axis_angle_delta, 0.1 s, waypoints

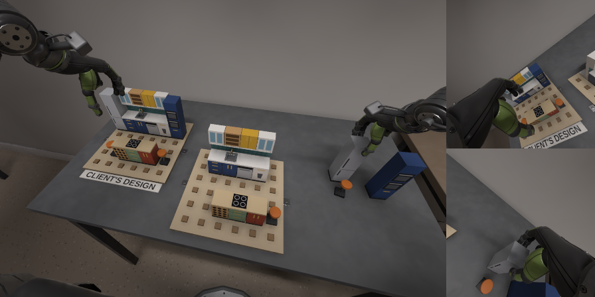R 573 -295 172, 0 0 -100, 100 4 0, 54, tips 15 12 125, 24 82 126, 6 80 125, -10 40 66, -21 39 60. L 462 395 294, 0 -1 -100, -100 -2 0, 75, tips 15 -2 124, 24 -92 125, 6 -92 125, -10 -40 66, -21 -40 59. Base. Head 12 47. Camera 101 17 576, 66 14 -73, 21 -98 0

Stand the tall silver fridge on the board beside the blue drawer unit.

right position: 0.0 0.0 -0.3; rotation: 0.32 -0.94 -0.12 0.6; gripper: 4.7; thumb: 0.0 0.2 0.0; index: 0.0 -0.8 0.0; middle: 0.0 -0.4 0.0; ring: 0.0 0.0 0.0; little: 0.0 0.0 0.0
left position: 0.0 0.1 0.0; gripper: 7.5; thumb: 0.0 0.0 0.0; index: 0.0 0.0 0.0; middle: 0.0 0.0 0.0; little: 0.0 0.0 0.0
base: 0.0 0.0 0.0
head: -0.4 0.0
